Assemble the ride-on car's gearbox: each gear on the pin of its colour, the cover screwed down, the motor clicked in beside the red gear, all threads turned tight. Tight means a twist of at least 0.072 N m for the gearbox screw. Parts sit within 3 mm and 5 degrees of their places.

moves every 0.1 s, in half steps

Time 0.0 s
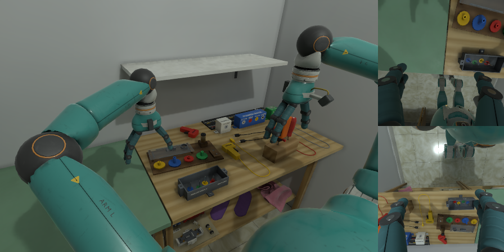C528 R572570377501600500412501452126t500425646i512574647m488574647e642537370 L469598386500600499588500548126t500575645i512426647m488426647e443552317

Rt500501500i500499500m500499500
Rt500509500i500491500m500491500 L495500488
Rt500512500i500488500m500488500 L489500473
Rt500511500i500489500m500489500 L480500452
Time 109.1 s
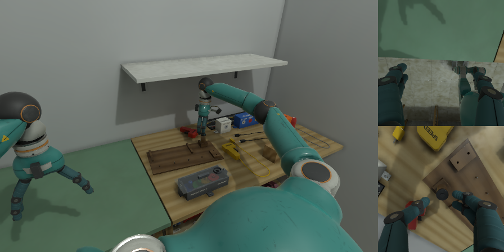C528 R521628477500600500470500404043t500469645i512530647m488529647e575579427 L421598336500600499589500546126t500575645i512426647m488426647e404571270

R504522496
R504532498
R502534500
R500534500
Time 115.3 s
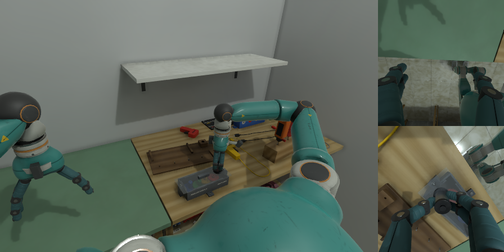C528 R532635414499600496482496402017t500483644i512517646m488516646e607577423 L421598336500600499589500546126t500575645i512426647m488426647e404571270

R500530502
R500534502
hold
hold
R500520500
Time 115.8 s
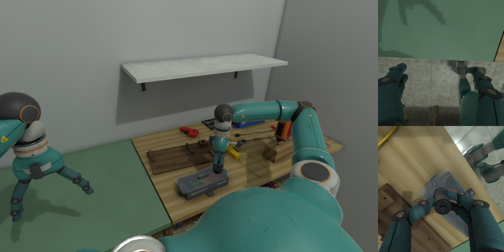C528 R532635414499600496482496402016t500483643i512517645m488516646e607577423 L421598335500600499589500546126t500575645i512426647m488426647e404571270

R500510500
R500504500
R500500500
R500496500
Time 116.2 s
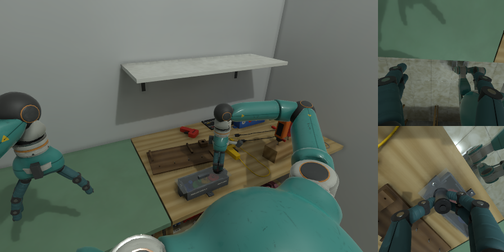C528 R532635414500600496482496402017t500483643i512517645m488516646e607577423 L421598336501600499589500546126t500575645i512426647m488426647e404571270

R500494500
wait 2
R500498500t500517493i500486495m500486495
R500500500t500501500i500499500m500499500
Rt500499500i500501500m500501500
R500500500
R500486500t500500499i500501499m500501499e500484496
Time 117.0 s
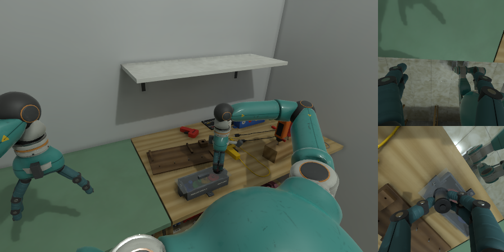C528 R532634414500600496482496402022t500480644i512520646m488519647e607577423 L421598336501600499589500546126t500575645i512426647m488426647e404571270

R502466498t500498500i500502500m500502500e502482496
R507444489t500487500i500512500m500514499e505480493
R512434479t500477501i500519501m500523500e509470489
R517432468i500516501m500518500
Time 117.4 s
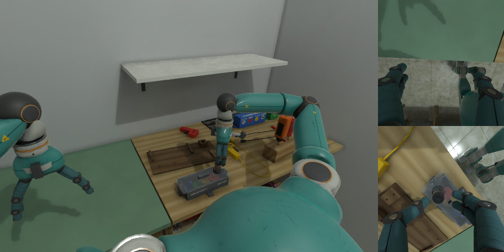C528 R534624412500600496482496402043t500469645i512529646m488529646e608572422 L421598336501600499589500546126t500575645i512426647m488426647e404570270

R519438464t500491501i500509500m500509500
R515452470
R510466479t500502500
R505482489
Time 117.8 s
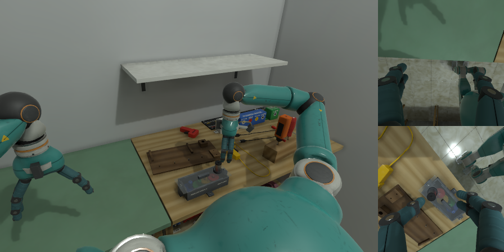C528 R537612405500600496482496402061t500460645i512538646m488538646e610567419 L421598336501600499589500546126t500575645i512426647m488426647e405570270

Rt500501500
hold
hold
hold
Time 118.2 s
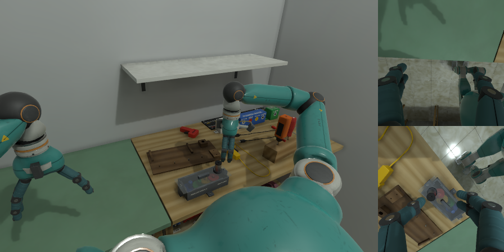C528 R537612405500600496482496402060t500461645i512538646m488538646e610567419 L421598336501600499589500546126t500575645i512426647m488426647e405570270

hold
hold
hold
hold
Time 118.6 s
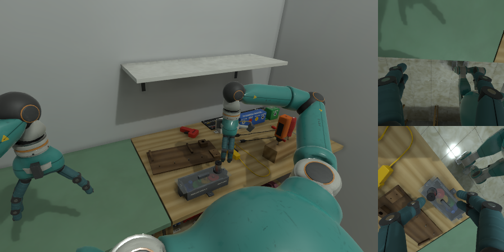C528 R537612405500600496482496402060t500461645i512538646m488538646e610567419 L421598336501600499589500546126t500575645i512426647m488426647e405570270

done
